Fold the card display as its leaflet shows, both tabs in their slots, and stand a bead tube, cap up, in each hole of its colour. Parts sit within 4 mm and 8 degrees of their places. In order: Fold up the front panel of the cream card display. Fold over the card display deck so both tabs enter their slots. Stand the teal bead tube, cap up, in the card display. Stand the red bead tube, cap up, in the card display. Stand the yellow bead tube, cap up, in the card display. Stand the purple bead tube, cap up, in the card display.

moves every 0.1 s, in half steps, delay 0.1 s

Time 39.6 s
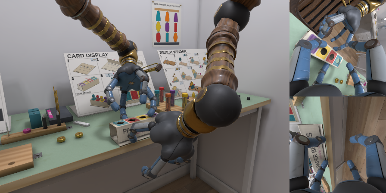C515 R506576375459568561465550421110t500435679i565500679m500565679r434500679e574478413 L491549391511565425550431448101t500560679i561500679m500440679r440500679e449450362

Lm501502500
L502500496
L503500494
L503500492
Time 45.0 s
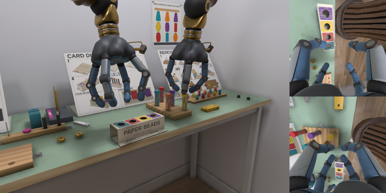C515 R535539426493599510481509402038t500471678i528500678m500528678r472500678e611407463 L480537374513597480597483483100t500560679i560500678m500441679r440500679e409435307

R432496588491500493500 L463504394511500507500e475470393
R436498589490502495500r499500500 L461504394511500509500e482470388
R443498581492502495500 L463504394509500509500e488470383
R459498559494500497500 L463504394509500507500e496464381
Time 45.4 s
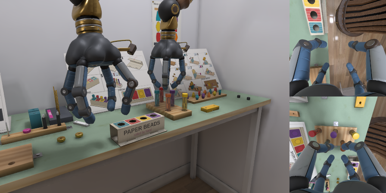C515 R520538445498600502480502402042t500469679i530500679m500531679r469500679e600404462 L471538351507599489598491482100t500560679i560500678m500441679r440500679e405428280

R475498534496500498500 L463506396509500507500e502462380
R493498515 L465506397511500509500e512462383
R502498504 L470504407509500507500
L480502434506500505500
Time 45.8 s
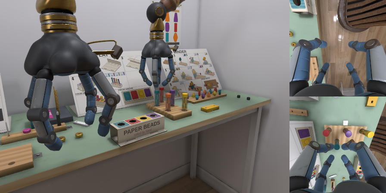C515 R515538451500600499480499402042t500469679i530500679m500531679r469500679e598405462 L463539329502600498598498481100t500560679i560500678m500441679r440500679e408420253

L489500463504500504500
L495500486
hold
hold
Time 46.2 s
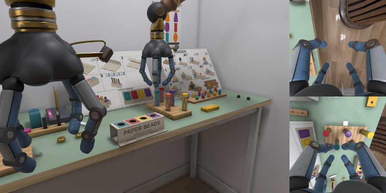C515 R515538451500600500480500402042t500469679i530500679m500531679r469500679e598405462 L460540322500600500598500481100t500560679i560500678m500440679r440500679e409418247

hold
hold
R502498498
R504498498 L504498498
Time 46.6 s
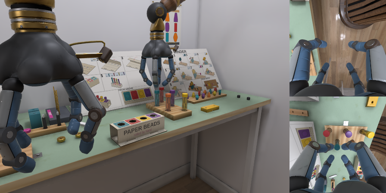C515 R515538451500600500480500402042t500469679i530500679m500531679r469500679e598405462 L460540322500600500598500481100t500560679i560500678m500440679r440500679e409418247

R504498498
hold
hold
R502520500 L504500498
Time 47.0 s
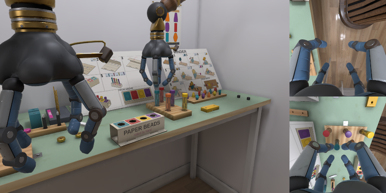C515 R515538451500600500480500402042t500469679i530500679m500531679r469500679e598405462 L460540322500600500598500481100t500560679i560500678m500440679r440500679e409418247

R500540502t500503500i497500500m500497500r503500500
R500546502t500508500i492500500m500491500r509500500
R502536500t500512500i488500500m500487500r512500500 L502498500
R504520498t500512500i488500500m500487500r512500500
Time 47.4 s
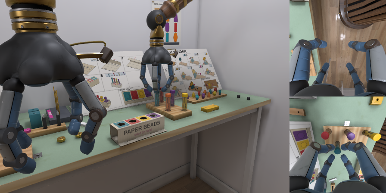C515 R515547452500600499480499402028t500476679i524500679m500524680r476500679e596412461 L461540322500600500598500481100t500560679i560500678m500440679r440500679e409418247

Rt500507497i489500495m500489495r511500495
Rt500516490i476500485m500475484r525500485
Rt500524483i465500474m500464473r536500473
Rr535500475
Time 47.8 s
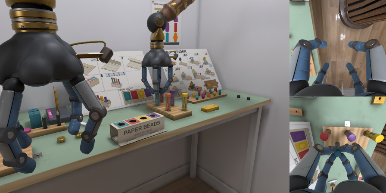C515 R515548452500600500480500402017t500482678i518500678m500518678r482500678e596412461 L461540322500600500598500481100t500560679i560500678m500440679r440500679e409418247

Rt500525483i464501473m500463472r537500472
Rt500526483i463500473r537500472
Rm499462472
R502482500
R502452500e501464506
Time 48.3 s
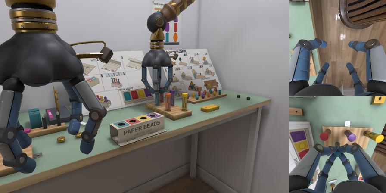C515 R515547452500600500480500402016t500482677i518500677m500518678r482500678e597412461 L461540322500600500598500481100t500560679i560500678m500440679r440500679e409418247

R495430486
R485428463
R473448439
R463478420e451496492
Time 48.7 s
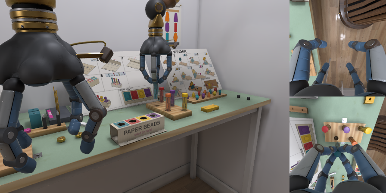C515 R511533445500600500480500402016t500482677i518500677m500518678r482500678e595402462 L461540322500600500598500481100t500560679i560500678m500440679r440500679e409418247

R458498408e435510486
R456502406e435514484
R456502408e437518482
R458500408e434522478
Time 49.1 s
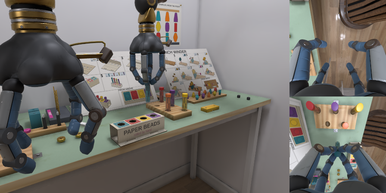C515 R501533425500600500480500402016t500482677i518500677m500518678r482500678e581404458 L460540322500600500598500481100t500560679i560500678m500440679r440500679e409418247

R460500408e436520476
R458500406e432520472
R456502406e429520468
R456502408e433524466
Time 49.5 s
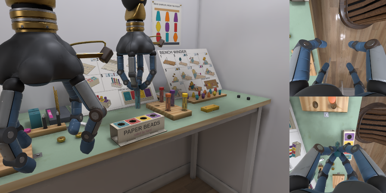C515 R492533404500600500480500402016t500482677i518500677m500518678r482500678e567408452 L461540322500600500598500481100t500560679i560500678m500440679r440500679e409418247

R458500410e435520464
R461500414500498502500e433516460
R468498429
R482500454
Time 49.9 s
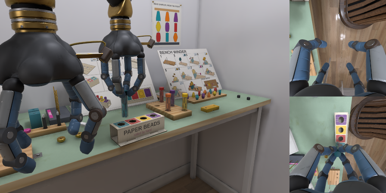C515 R483534386500600500481500402016t500482677i518500677m500518678r482500678e553412444 L460540322500600500598500481100t500560679i560500678m500440679r440500679e409418247

R494500477
R501498492
hold
hold
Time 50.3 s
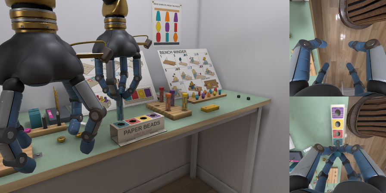C515 R482534383500600500481500402016t500482677i518500677m500518678r482500678e551413443 L461540322500600500598500481100t500560679i560500678m500440679r440500679e409418248

hold
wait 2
R502500500
hold
R502498500t500526482i464501473m499462471r538499472
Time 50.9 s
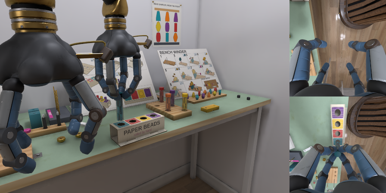C515 R481534383499600500481500402016t500482677i518500677m500518678r482500678e551413443 L461540322500600500598500481100t500560679i560500678m500440679r440500679e409418247

hold
hold
R504510498
R506520499
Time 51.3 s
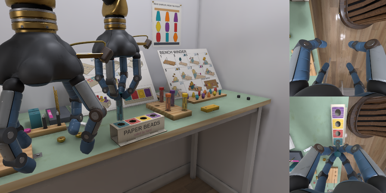C515 R481534383499600500481500402016t500482677i518500677m500518678r482500678e551413443 L461540322500600500598500481100t500560679i560500678m500440679r440500679e409418247

R506526499
R504526500
R504528498
R502528498
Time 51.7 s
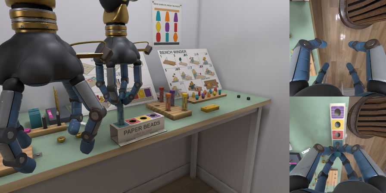C515 R482540383500600500481500402016t500482677i518500677m500518678r482500678e551418442 L461540322500600500598500481100t500560679i560500678m500440679r440500679e409418247

R502528500e493514491
R504526498
R504526500
R504524500t500520488i471500481m499470480r530499480
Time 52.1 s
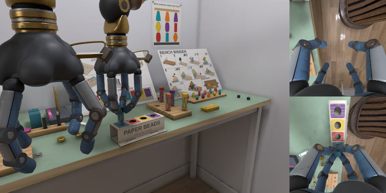C515 R482547383500600500481500402016t500482677i518500677m500518678r482500678e551421440 L461540322500600500598500481100t500560679i560500678m500440679r440500679e409418247

R502514500t500507496i490500494m500489494r511500494
Rt500499500i501500500m500501500r499500500
Rt500499500i501500500m500501500r499500500
Rt500499500i501500500m500501500r499500500
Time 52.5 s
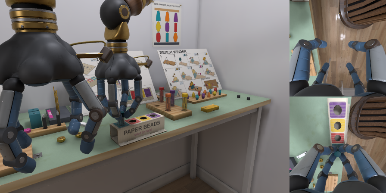C515 R482549383499600500481500402021t500480678i520500678m500520679r479500678e551423439 L461540322500600500598500481100t500560679i560500678m500440679r440500679e409418248

Rt500498499i502500499m500502499r499500499
Rt500496499i503500499m500503499r497500499
Ri504500499m500504499r496500499
Rt500499500i503500500m500503500
Rt500499501i503500501m500503501r497500501
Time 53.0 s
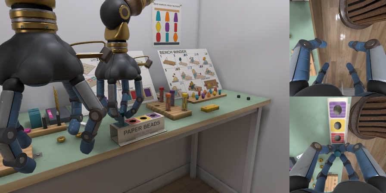C515 R482549384499600500481500402028t500477677i524500677m500524677r476500677e551423439 L461540322500600500598500481100t500560679i560500678m500440679r440500679e409418248

Rt500498501
Rt500498501i502500501
Rt500498501i501500501m500501501r499500501
Ri501500501
hold
R504492498t500496500i503500500m500503500r497500500
R504464500t500495500i505500500m500505500r495500500
R507438509r496500500e507460517
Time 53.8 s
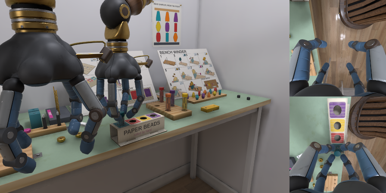C515 R482546384499600500481500402037t500471679i528500678m500528679r472500679e551421440 L460540322500600500598500481100t500560679i560500678m500440679r440500679e409418247

R521446540e529458531
R538468572m500501500e549466538
R546486590e563474542
R548496597e565482538
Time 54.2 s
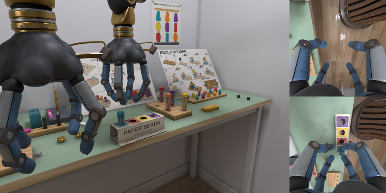C515 R488538397499600500481500402042t500469679i531500679m500531679r470500679e561413449 L461540322500600500598500481100t500560679i560500678m500440679r440500679e409418248

R548500595e565486534
R548498595500502498500e564484530 L502498498
R548498595e560484525
R548500595e562486524
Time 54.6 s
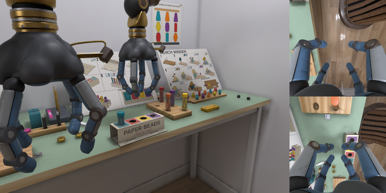C515 R498538418500600500480500402042t500469679i531500679m500531679r470500679e576409456 L461539322500600500598500481100t500560679i560500678m500440679r440500679e409418247

R548500595e562486522
R548498595e555488517
R548498595e557488515
R548500595e555492513
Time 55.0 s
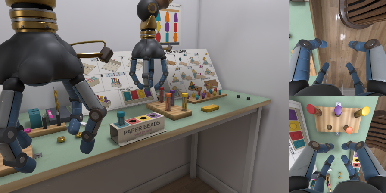C515 R508538439500600500480500402042t500469679i531500679m500531679r470500679e589406460 L461539322500600500598500481100t500560679i560500678m500440679r440500679e409418247

R548500595e549494510
R546498594e543494508
R544496590
R541498580
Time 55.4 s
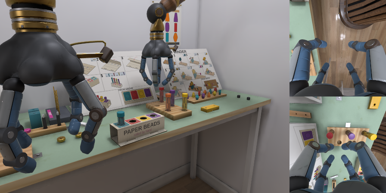C515 R517538460500600500480500402042t500469679i531500679m500531679r470500679e600404462 L461540322500600500598500481100t500560679i560500678m500440679r440500679e409418247

R529500555
R517500530
R507498511
hold
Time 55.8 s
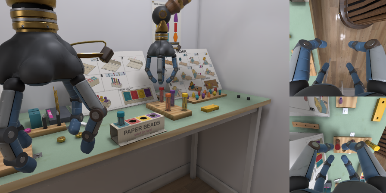C515 R521538468500600499480499402042t500469679i531500679m500531679r470500679e605405463 L461540322500600500598500481100t500560679i560500678m500440679r440500679e409418247

hold
hold
R504520498
R504542496t500502500i498500500m500497500r503500500e482530494
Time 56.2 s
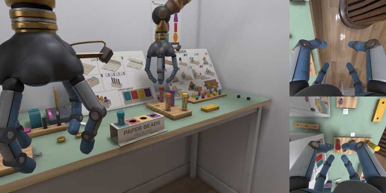C515 R521540468500600500480500402042t500469679i531500679m500531679r470500679e604406463 L461540322500600500598500481100t500560679i560500678m500440679r440500679e409418247

R502546496t500508500i492500500m500491500r509500500e485536493
R500536498t500511500i488500500m500488500r512500500e493538493
R502522498t500512500i488500500m500488500r512500500e505534494
Rt500503499i495500498m500494498r506500498e500514498
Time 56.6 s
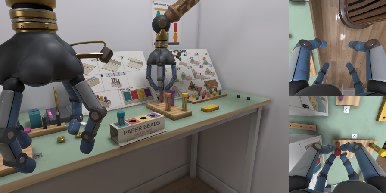C515 R521548468500600500480500402021t500480679i521500679m500521680r480500680e603413461 L461540322500600500598500481100t500560679i560500678m500440679r440500679e409418247

Rt500511493i483500490m500481489r518500489
R502498496t500520487i471500480m500470479r530500479
Rt500525484i465501475m500464474r536500474
Rt500526483i463501473m499463472r537500472
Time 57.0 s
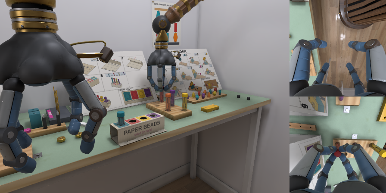C515 R521548468500600500480500402016t500482677i519500677m501518678r483500677e603413461 L461540322500600500598500481100t500560679i560500678m500440679r440500679e409418247

R502492500m499462472r537500472
R502462500i463500473
R501432494
R491426467
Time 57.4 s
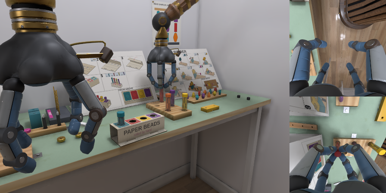C515 R520541467500600500480500402016t500482677i519500677m500518678r483500677e605408462 L461540322500600500598500481100t500560679i560500678m500440679r440500679e409418247

R479442436e484462503
R467468413e460480499
R463490400e448496495
R459502394
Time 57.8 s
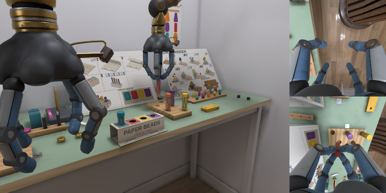C515 R514533450500600500480500402016t500482677i519500677m500518678r483500677e599402462 L461540322500600500598500481100t500560679i560500678m500440679r440500679e409418247

R459502396
R461502396
R463500396e435516484
R463500394e428516480
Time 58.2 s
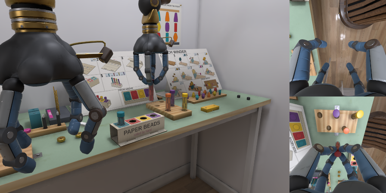C515 R505533427500600500480500402016t500482677i519500677m500518678r483500677e586406460 L461540322500600500598500481100t500560679i560500678m500440679r440500679e409418247

R461502394e432520478
R461502394e430524474
R461500398e428524470
R463500400e427524465
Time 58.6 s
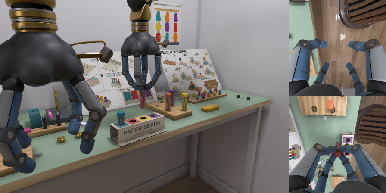C515 R496534405500600500480500402016t500482677i519500677m500518678r483500677e571410454 L461540322500600500598500481100t500560679i560500678m500440679r440500679e409418247

R466500407
R476498434
R489498461
R497500484
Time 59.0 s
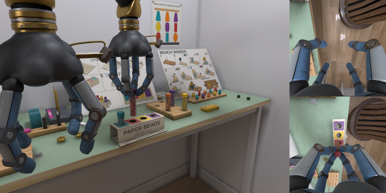C515 R490534390500600500480500402016t500482677i519500677m500518678r483500677e561413448 L460540322500600500598500481100t500560679i560500678m500440679r440500679e409418248

hold
hold
hold
R504508500
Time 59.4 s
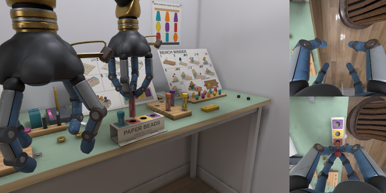C515 R490534389500600500480500402016t500482677i519500677m500518678r483500677e560414448 L461540322500600500598500481100t500560679i560500678m500440679r440500679e409418248

R504520500
R504526500
R504526500
R504526498e495514494
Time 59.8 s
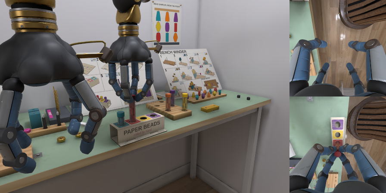C515 R490539389500600500480500402016t500482677i519500677m500518678r483500677e560418447 L461540322500600500598500481100t500560679i560500678m500440679r440500679e409418247

R502526498e491514491
R502528500e493518491
R504528498
R504526498
